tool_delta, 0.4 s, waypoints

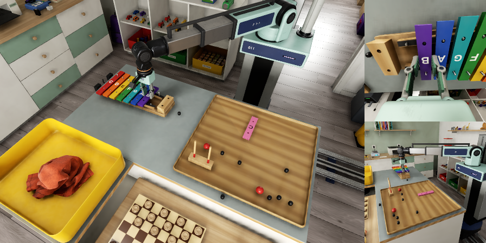R -167 751 816, 0 100 0, -88 0 47, 29. Camera 812, 0 76 65, 100 0 0

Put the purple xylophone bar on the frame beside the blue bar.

R500500500500500500515
